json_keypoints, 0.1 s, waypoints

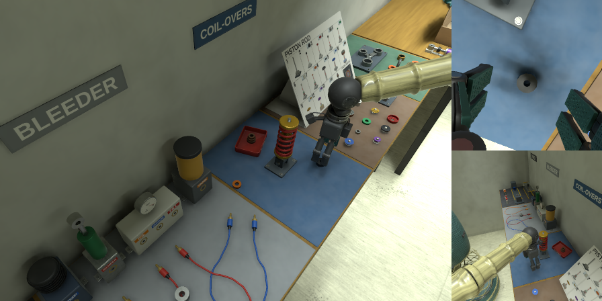R 675 -327 72, 0 0 -100, 22 -97 0, 88. Camera 429 372 818, 48 -47 -74, -71 -70 -1
{"arm": {"points": [675.0, -326.7, 191.7, 663.1, -273.9, 71.7, 687.3, -379.2, 71.6]}}

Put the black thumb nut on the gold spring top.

{"arm": {"points": [675.1, -326.7, 173.1, 667.4, -291.9, 53.2, 683.2, -360.9, 53.1]}}
